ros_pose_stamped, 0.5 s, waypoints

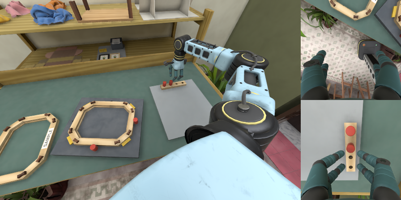R 456 -533 959, 0 0 -100, 91 -40 0, 28, tips 19 -22 131, 19 22 131, -19 23 131, -19 -22 131. L 332 381 1103, 0 0 -100, 0 -100 0, 112, tips 19 66 131, 19 -66 131, -19 -66 131, -19 66 131. Base. Head -39 52. Camera 111 -47 1429, 48 -39 -79, -62 -78 0
right_pose: {position: {x: 0.4556, y: -0.5330, z: 0.9589}, orientation: {x: 0.838, y: 0.546, z: 0.002, w: 0.001}}
right_gripper: {position: 0.0285}
right_thumb: {thumb_x: 0.0190, thumb_y: -0.0222, thumb_z: 0.1308}
right_index: {index_x: 0.0186, index_y: 0.0224, index_z: 0.1306}
right_middle: {middle_x: -0.0186, middle_y: 0.0232, middle_z: 0.1307}
right_ring: {ring_x: -0.0186, ring_y: -0.0224, ring_z: 0.1308}
left_pose: {position: {x: 0.3324, y: 0.3805, z: 1.1034}, orientation: {x: -1.000, y: 0.000, z: 0.001, w: 0.000}}
left_gripper: {position: 0.1117}
left_thumb: {thumb_x: 0.0186, thumb_y: 0.0661, thumb_z: 0.1310}
left_index: {index_x: 0.0186, index_y: -0.0661, index_z: 0.1311}
left_middle: {middle_x: -0.0186, middle_y: -0.0661, middle_z: 0.1311}
left_ring: {ring_x: -0.0186, ring_y: 0.0661, ring_z: 0.1310}
base: {forward: 0.0000, left: 0.0000, turn_left: 0.000}
head: {pan: -0.673, tilt: 0.902}

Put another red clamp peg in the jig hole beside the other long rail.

right_pose: {position: {x: 0.4560, y: -0.5310, z: 0.9233}, orientation: {x: 0.840, y: 0.542, z: 0.001, w: 0.000}}
right_thumb: {thumb_x: 0.0190, thumb_y: -0.0224, thumb_z: 0.1308}
right_index: {index_x: 0.0186, index_y: 0.0220, index_z: 0.1307}
right_middle: {middle_x: -0.0186, middle_y: 0.0233, middle_z: 0.1307}
right_ring: {ring_x: -0.0186, ring_y: -0.0227, ring_z: 0.1309}
left_pose: {position: {x: 0.3324, y: 0.3804, z: 1.1035}, orientation: {x: -1.000, y: 0.000, z: 0.001, w: 0.000}}
base: {forward: 0.0000, left: 0.0001, turn_left: 0.000}
